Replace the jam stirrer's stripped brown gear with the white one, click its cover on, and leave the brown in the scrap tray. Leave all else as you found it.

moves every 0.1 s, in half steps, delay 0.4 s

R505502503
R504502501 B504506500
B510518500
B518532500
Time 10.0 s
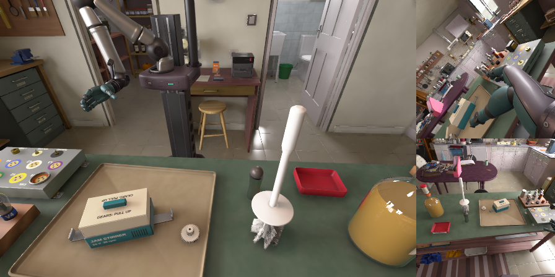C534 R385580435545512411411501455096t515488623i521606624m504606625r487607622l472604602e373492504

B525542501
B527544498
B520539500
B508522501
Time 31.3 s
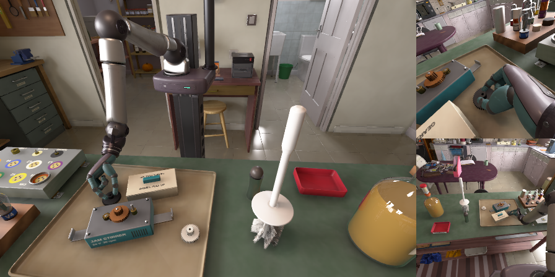C534 R412629356547565440421500439009t516529624i516561626m507545562r490543556l478542551e417517436

R521422467500458500500m500500506r500500502
R534438449500456500500r500500502e460492533
R543456437500456500500r500500502e475514510
R550478429500456500500r500500502e498532482
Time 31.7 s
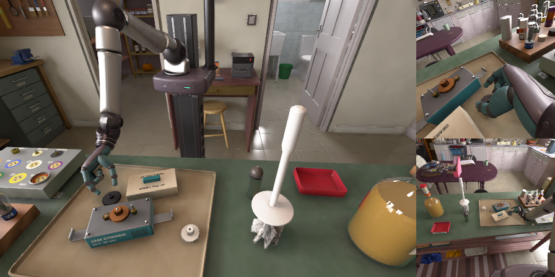C534 R413617355553564444427500431022t515521624i515572625m507544569r490541561l478540555e415510441

R553492427500456500500m500500501r500500502
R555504426500458500500r500500502
R554512431500460500500
R544524449500468500500
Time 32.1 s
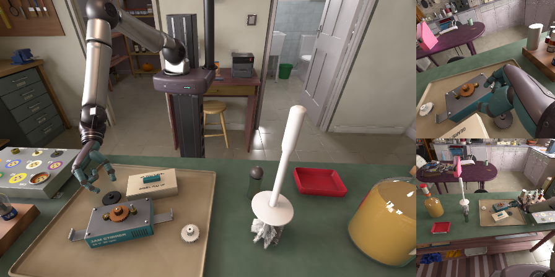C534 R420607346565564459447500415022t515521624i515572625m507544573r490540564l479539559e408508447

R530528469500476500500
R513522487
hold
R500504502
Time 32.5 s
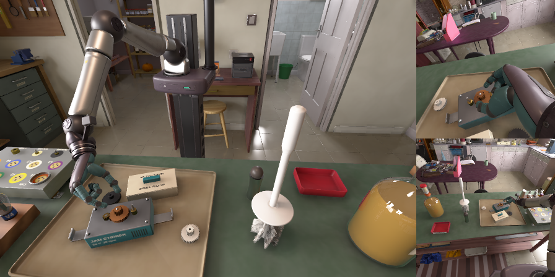C534 R429607334573564477470500405022t515521624i515572625m507544574r490540566l479539559e412517438

hold
hold
R498512500t500505500i500495500
R498522500
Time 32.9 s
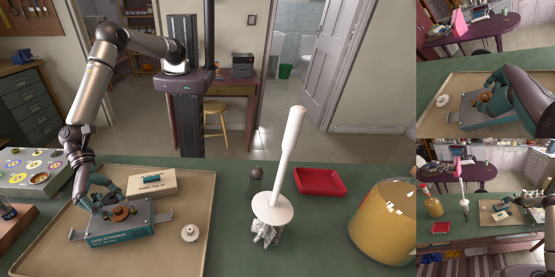C534 R432610331575564483477500403022t515521624i515572625m507544574r490540566l479539559e416525434

R498526500i500494500
R500522502t500504500i500494500
Ri500494500
R500506502t500504500i501494500
Rt500504500i501494500
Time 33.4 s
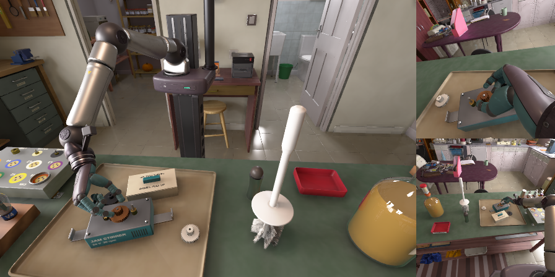C534 R431612331575564482477500403017t515525624i515569626m507544574r490540566l479539559e415526433

Rt500504500i501494500
Rt500504500i500499500
Rt499502499i500496498
Rt500507498i501491497m500500498r500500499l500501499
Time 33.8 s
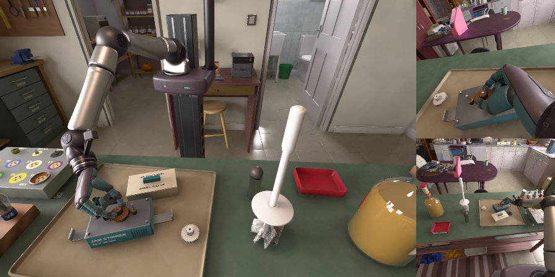C534 R431614331575564482477500403010t515528624i515562626m507544574r490540566l479539559e415528433

R500498502t501511496i502486495m500500497r500500497l500500497
R500486502t501512496i502486495l501500497
R499470504i502486495m500500497r500500497l501500497
R499454504m500500497r500500497l501501497
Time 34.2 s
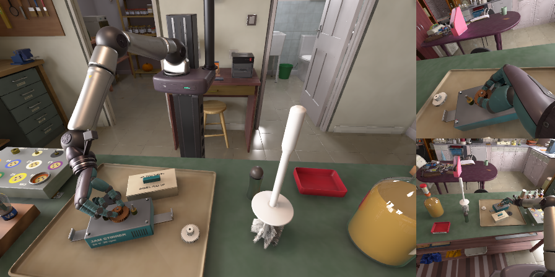C534 R431614331575564482477500403006t515531625i516560626m507544574r490540566l479539559e415528433

R501444504m500500497
R509424504500498500500m500500497r500500497l500500498e514440515
R524410507500498502500m500500497r500500497l500500498e521424520
R554408513e530414524
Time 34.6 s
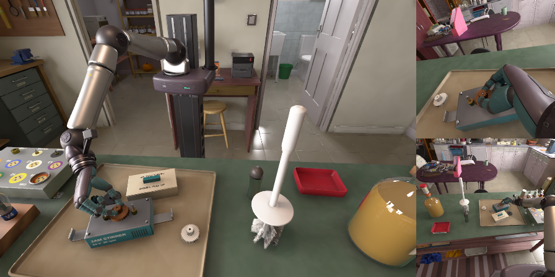C534 R431613331575564482477500403005t515532624i516559625m507544571r490540563l479539556e416527433

R585424522500498502500i502487496m500500497r500501498l500501498
R610452527
R623476530500496502500t502512497m500500497r499501499
R630492531
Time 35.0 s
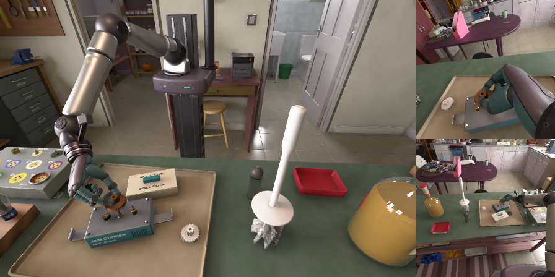C534 R433600331575564483477500403005t515531624i516558625m507544567r490540559l479540554e417517435

R630498533m500501498r499501499l500501499e531466510
R632500532500498500500e526474508
R630500533500496500500e526480507
R630502533t501513496r500502499
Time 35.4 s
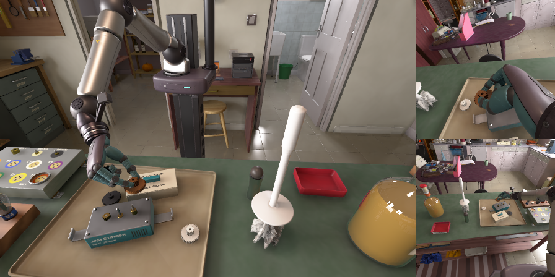C534 R449590335574565483478500402005t515531624i516558626m507544564r490541557l479541552e424505439

R630500532500498502500
R630500532500498502500
R632500532
R632502532500498502500
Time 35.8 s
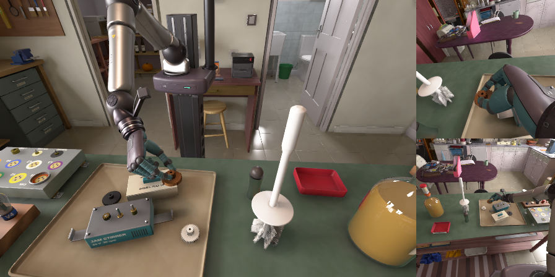C534 R472590340574565485480500402006t515531624i516558626m507545563r490542556l478542551e429500440

R630502533500498502500
R630500533
R628500533500498500500
R630500533
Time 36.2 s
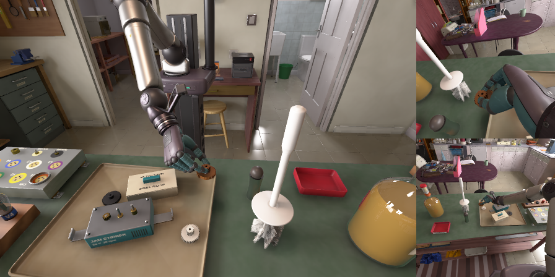C534 R495590345574566486481500402006t515531624i516558626m507545563r490543556l478542551e437498439

R628500531498498502500
R630500531e621496526
R630500531e618500531
R630500532500498500500e612506534
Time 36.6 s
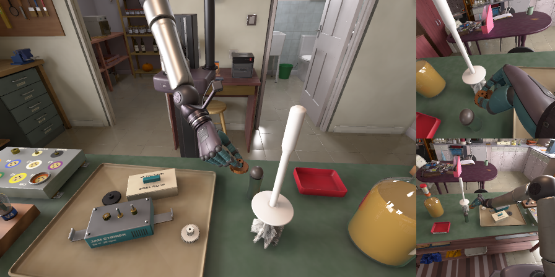C534 R517590350573567487483500401006t515531624i516558626m507545563r490543556l478542551e456495439

R630500532500498500500
R628498531500498502500
R630498531
R630498532
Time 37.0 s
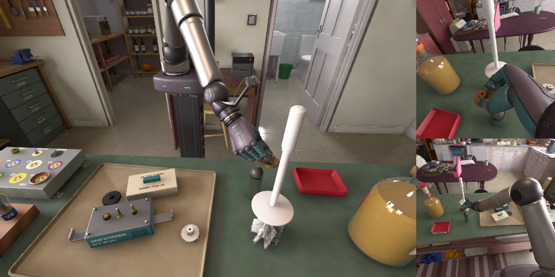C534 R540590355573568488484500401006t515531624i516558626m507545563r490543556l478542551e476495443

R630500532500498500500
R628510533
R623524530500498502500
R607552528498498502500
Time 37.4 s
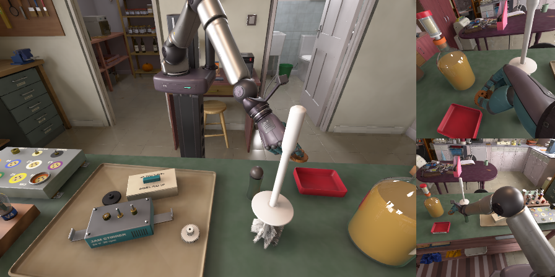C534 R562590360572568489485500401006t515531624i516558626m507545563r490543556l478542551e494498449

R585580522
R553604515498498500500
R526612508500498500500
R507596505
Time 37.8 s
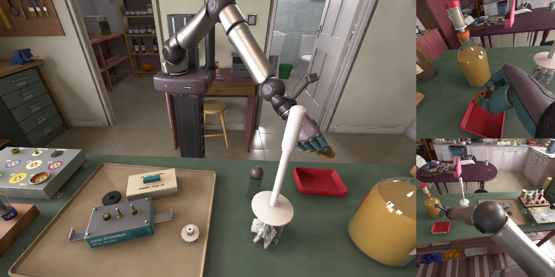C534 R585592365572569490486501401006t515531624i516558626m507545563r490543556l478542551e510506456

R501572504
R498540502
hold
hold
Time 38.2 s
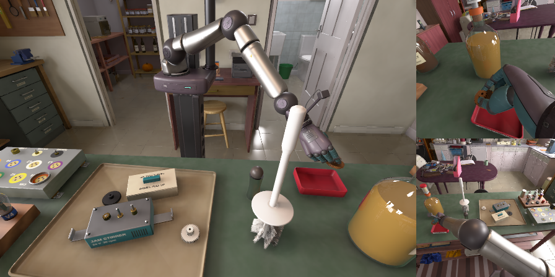C534 R597607368571569491488500401006t515531624i516558626m507545563r490543556l478542551e521522458

hold
hold
hold
hold
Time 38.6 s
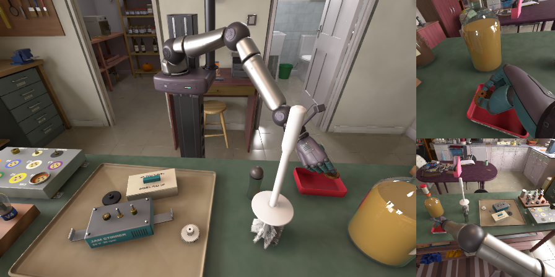C534 R597617368572569491488500401006t515531624i516558626m507545563r490543556l478542551e523529457

hold
R497498503
hold
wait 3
R500516502
